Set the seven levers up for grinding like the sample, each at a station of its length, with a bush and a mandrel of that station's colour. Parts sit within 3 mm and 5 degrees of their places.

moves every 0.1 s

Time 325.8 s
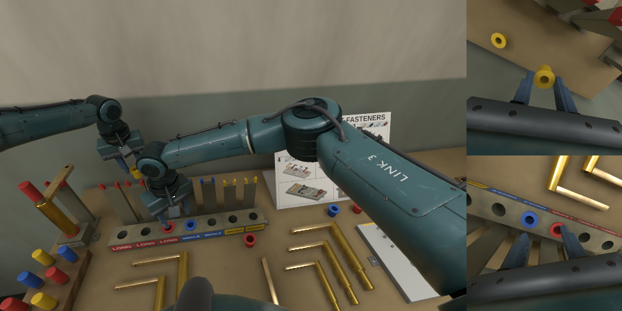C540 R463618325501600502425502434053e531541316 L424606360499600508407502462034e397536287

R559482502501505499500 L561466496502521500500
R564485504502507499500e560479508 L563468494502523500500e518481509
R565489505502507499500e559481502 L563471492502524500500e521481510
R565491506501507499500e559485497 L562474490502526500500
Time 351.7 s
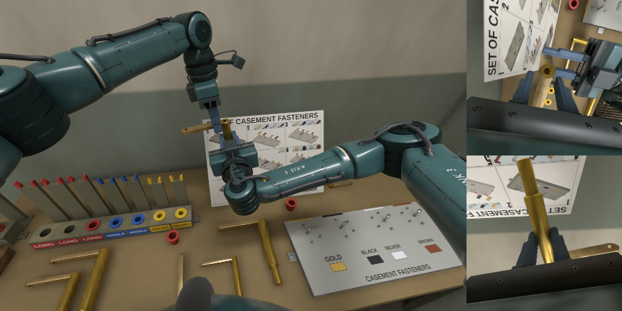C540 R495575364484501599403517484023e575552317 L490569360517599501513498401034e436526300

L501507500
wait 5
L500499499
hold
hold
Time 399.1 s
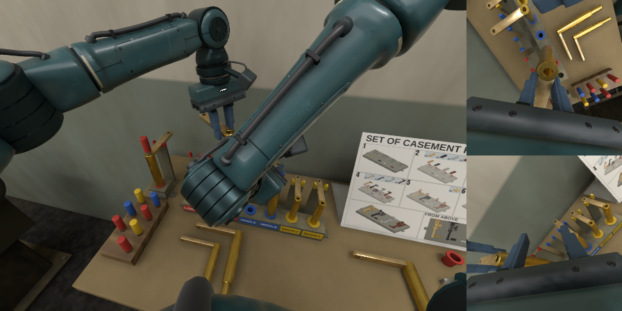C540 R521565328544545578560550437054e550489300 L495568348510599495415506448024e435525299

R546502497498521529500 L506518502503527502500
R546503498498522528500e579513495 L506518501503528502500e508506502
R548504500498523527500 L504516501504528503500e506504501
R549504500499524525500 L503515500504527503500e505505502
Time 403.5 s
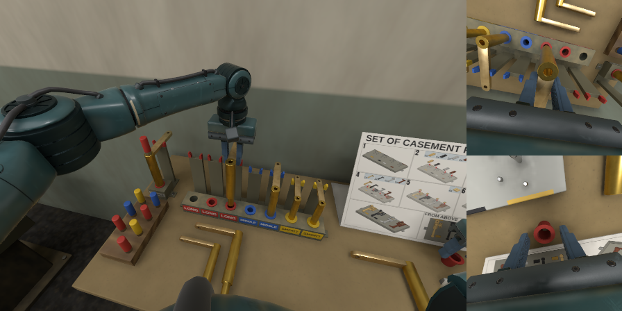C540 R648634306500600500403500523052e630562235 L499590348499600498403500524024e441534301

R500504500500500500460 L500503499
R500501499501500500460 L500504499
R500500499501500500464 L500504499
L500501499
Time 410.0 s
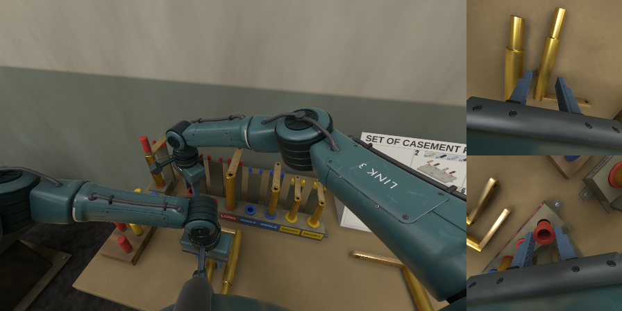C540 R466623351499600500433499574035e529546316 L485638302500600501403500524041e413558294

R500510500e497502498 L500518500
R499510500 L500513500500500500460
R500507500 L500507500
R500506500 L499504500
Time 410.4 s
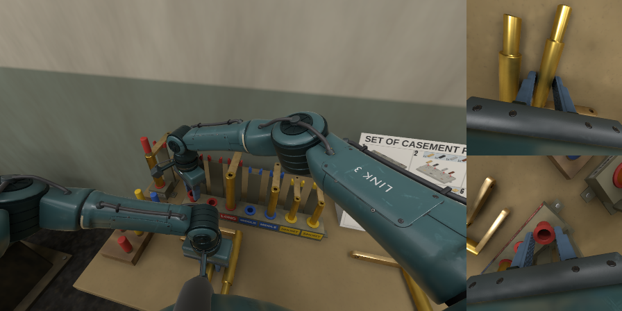C540 R466626352499600501433499574035e528547315 L485644302500600501403500524026e414562294

hold
hold
hold
hold
R500505500500491500500
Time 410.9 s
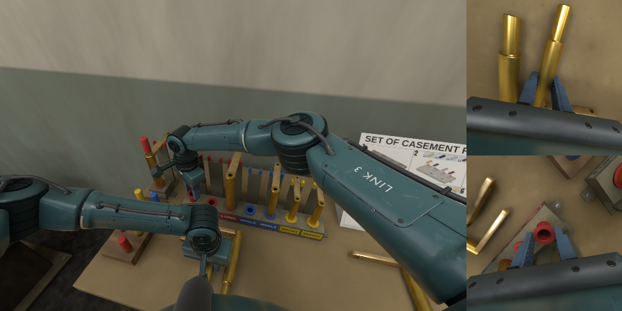C540 R466626352499600501432499573035e528547315 L485644302500600501403500524023e414562293

R500505500500481500500
R500505500500473500500
R500504500500469500500
R500503500500471499500
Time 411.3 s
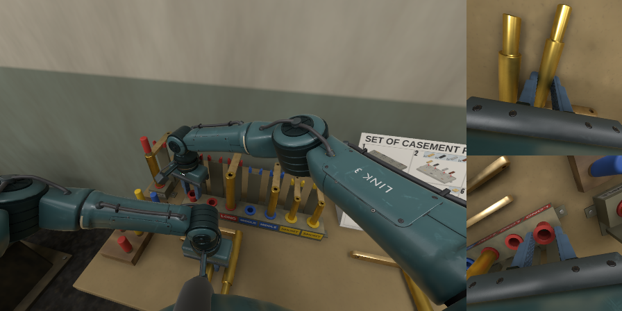C540 R466626352499600501409499541035e528549315 L485644302500600501403500524023e414562293

R500503500500476499500
R500501500500486500500
hold
hold
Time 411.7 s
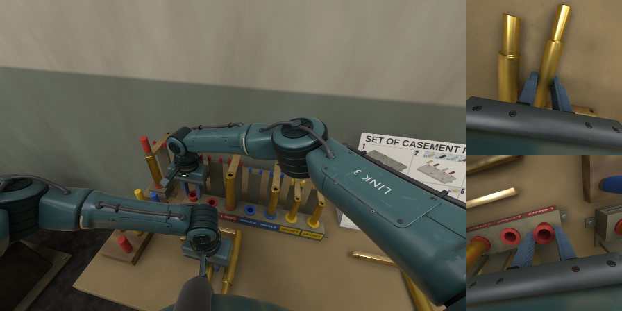C540 R466627352499600501403499525035e528550315 L485644302500600501403500524023e414562293

hold
R500505500
R500510500
R500513500
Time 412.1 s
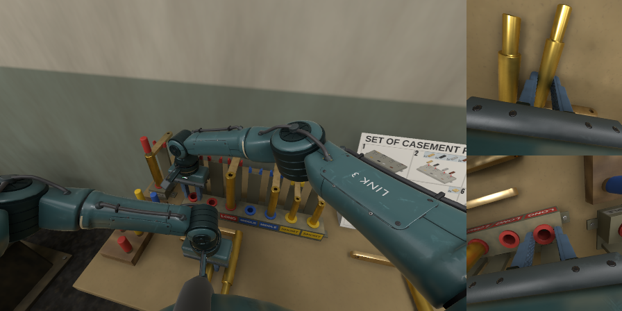C540 R466629351499600500403499525035e528551315 L485644302500600501403500524023e414562293

R500511500500500500510e494504499
R500507500500500500505
hold
hold
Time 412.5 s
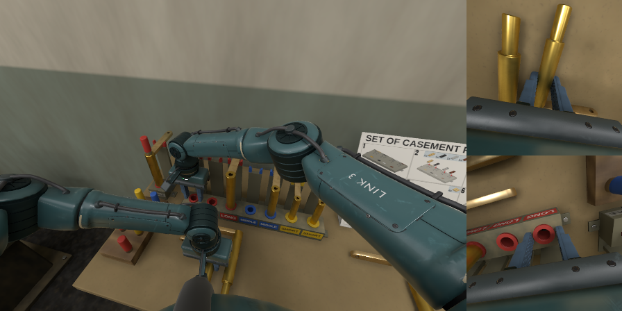C540 R466631352499600500403499525039e527551314 L485643302500600501403500524023e414562293

hold
hold
R500500500
R500497500500500500494
hold
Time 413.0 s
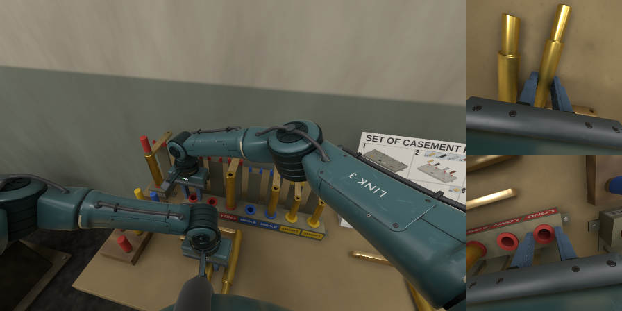C540 R466630351500600500403500525035e527551314 L485643302500600501403500524023e414562293

hold
R500501501
R500503501500503500500
R500502500500518500500
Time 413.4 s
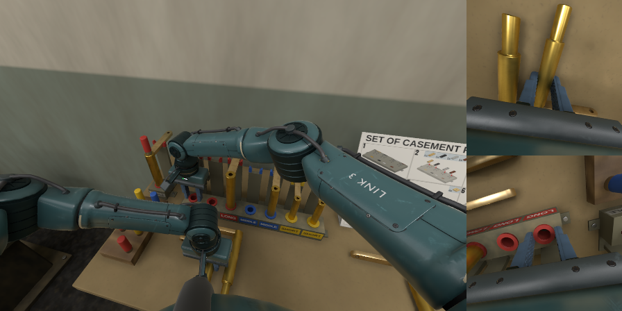C540 R466631352500600500405500530035e527551314 L485643302500600501403500524023e414562293

R501501500500534500500
R501500500500542500500
R500500500500540501500e500496501 L501500501
R500500500500525501497 L501497501
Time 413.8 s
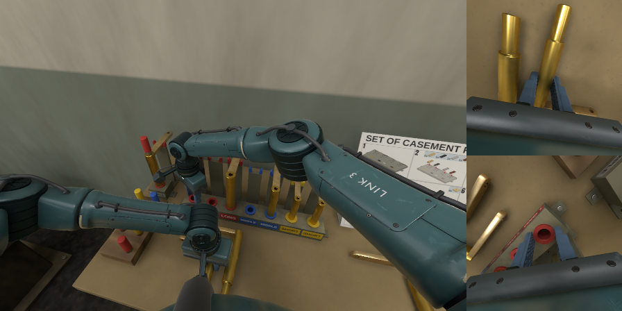C540 R466631352499600501435499576035e527551314 L485643302500600501403500524023e414562293

R500500500500509500515 L500492500
R500499500 L500481500
R500497500 L501471500501501499500
R500494499 L502459501504503496500e490476501
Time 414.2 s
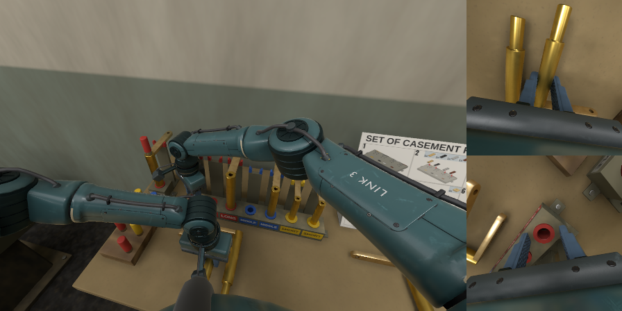C540 R466630351500600501438499578050e527550314 L485635302502600502403502525023e413558293

R500490499 L502454502508505494500e484474498
R501480499500497500500 L503465504514508491500e479483493
R503469498499493501486 L504480505517510488500e478493489
R510457491499486501500 L506490507519511487500e478501487
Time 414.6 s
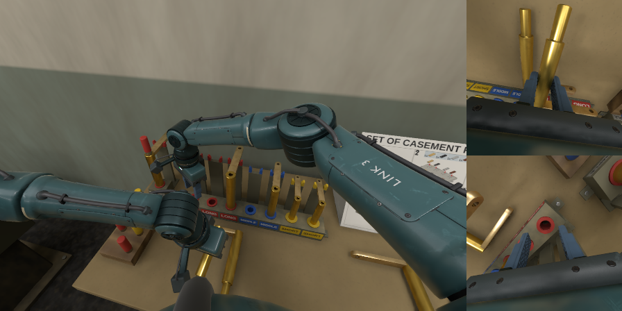C540 R467619350499600500432499573044e530544316 L487622304519596521408510538023e404551291

R518448483499478501500 L507493508520512487500e480507485
R524447476498472502500 L509490509521512487500e480509484
R527451471498469502500 L510484511521512487500
R527453469499468501500 L511479512521511487500
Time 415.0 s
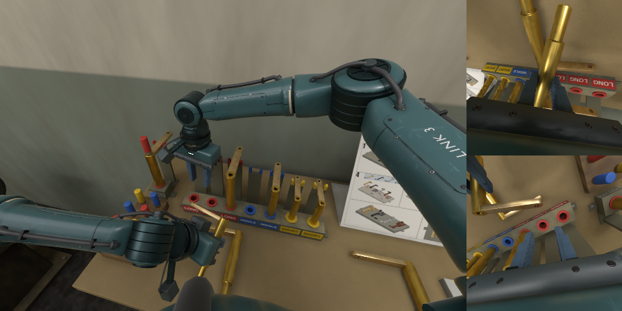C540 R476600341497600498411498545036e547529319 L490619308540582541417512555023e395555284

R526453470499467501500 L511474513521510486500
R526453470500466501500e534476494 L511471512522509486500
R525453472501466501500e531475491 L511469512522508485500
R524455475501466500500 L511469511521507484500
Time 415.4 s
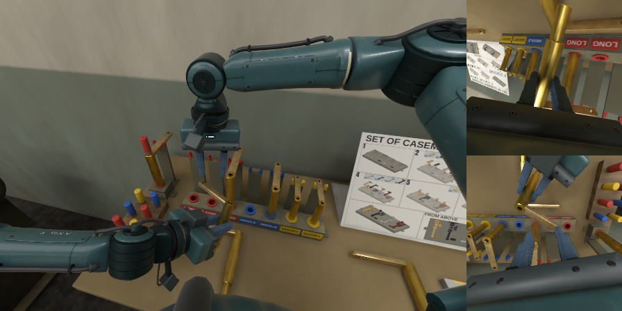C540 R487580329496600498400496497036e563517316 L495607314562555556429509569023e388561275

R522459479502465499500 L510471510521506484500
R519466484502466498500 L510473508521505484500
R516475488502469498500 L509475506520504484500
R511492493501476498500 L508479504518502485500
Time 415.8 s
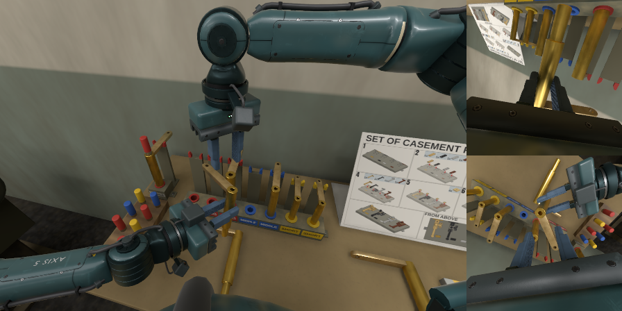C540 R496564321499600500416499446036e571512313 L500594318576516563436503577023e386576264

R506506497500485499500 L507484503514501488500e510537475
R502511499500493500500 L506487502509500492500e509523486
R500510500500498500500 L505489502505500496500
L503493501503500498500
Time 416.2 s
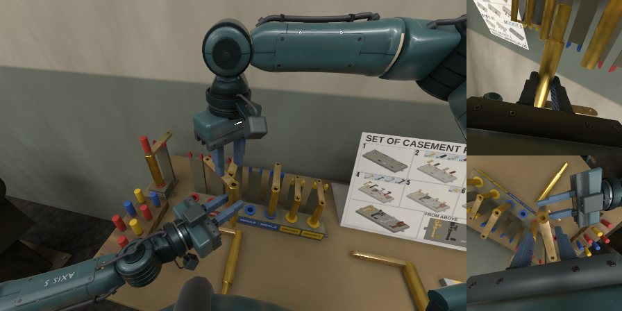C540 R497568321500600500422500438036e573515314 L502590319577501563437500577023e389587257

hold
R500500500
hold
R500501500
R499508501e497501501
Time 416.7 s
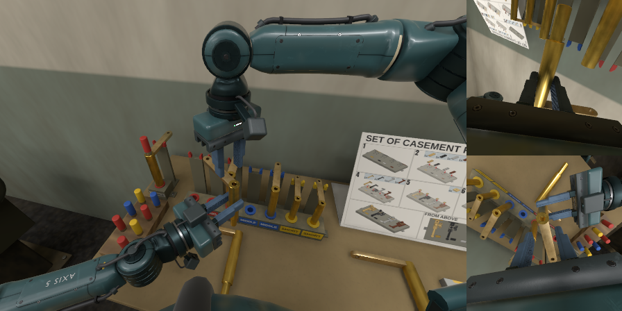C540 R497569321500600500422500438036e573515314 L502590319577500563437500577023e390587257

R498515502499501500500e497503502
R498521501
R499523500500500500500
R500521499
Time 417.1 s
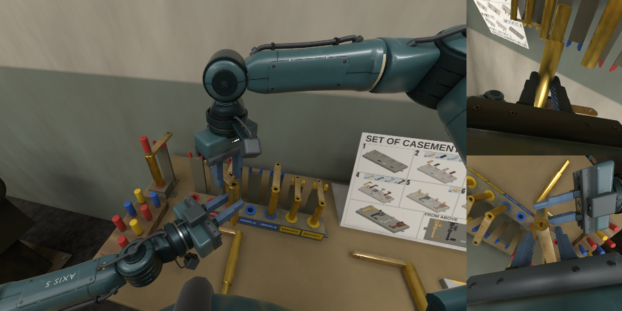C540 R497578322500600499421500438036e572518315 L502590319577500563437500577023e390587256

R500516500500500500464
R500509500
R500503500
hold
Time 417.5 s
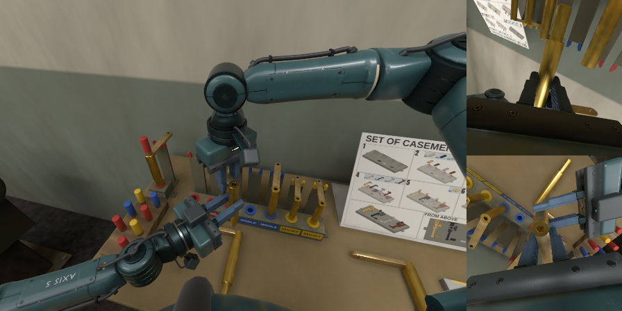C540 R496582322500600499421499438020e572520316 L502590319577500563437500577023e390587257

L500498499
hold
hold
L500499500501500500515
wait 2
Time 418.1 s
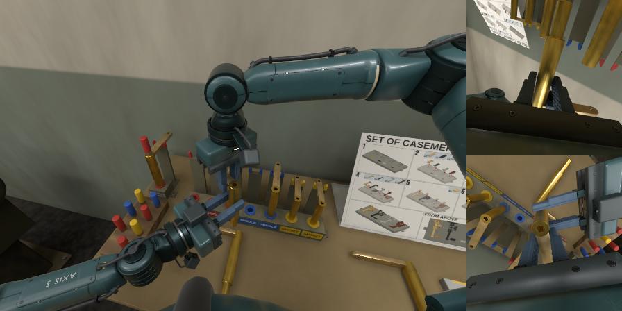C540 R497582322500600499421499438020e572521316 L502589319577500563437500577032e390587257

L500501499
hold
hold
L498501499
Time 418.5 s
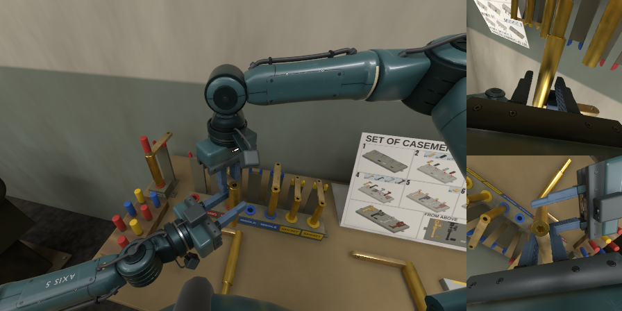C540 R497582322500600499421499438020e572521316 L503589319577500563437500577038e390588257

L496501497
L491500492
L486500487
R501498501500501500500 L480501485499499501500
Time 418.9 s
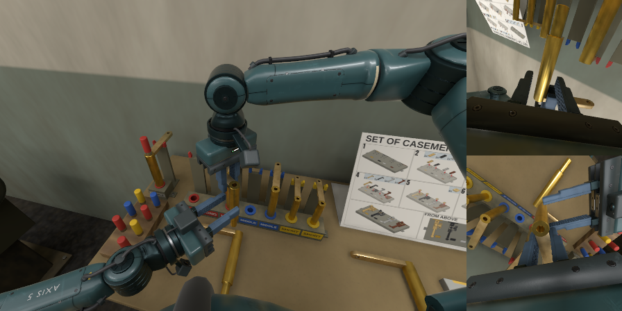C540 R497582322500600499421499438020e572521316 L498590315577500563437500577038e387587252

R504497505501504500500 L477502484496498503500
R507497511501509500500 L472504490492496506500
R510497517501514501500 L466508502488493510500
R515499523501519501500 L460511512485491513500
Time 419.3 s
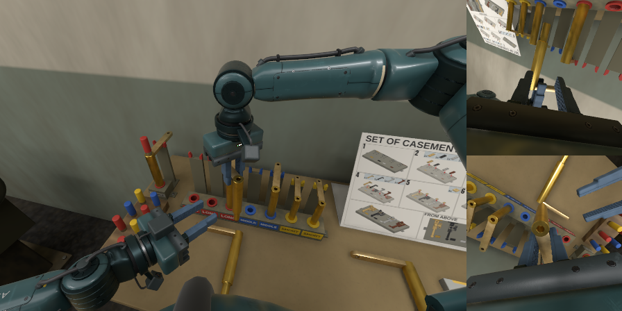C540 R500582328499600501412499452020e574521315 L484592313571518568430503572038e377575247

R520502528501524501500 L456511520483489514500e481446510
R522504530500526501500 L455509525483488514500
R522506530500526500500e512501496 L455508528483488512500
R520507526500526499500 L455508530483489511500
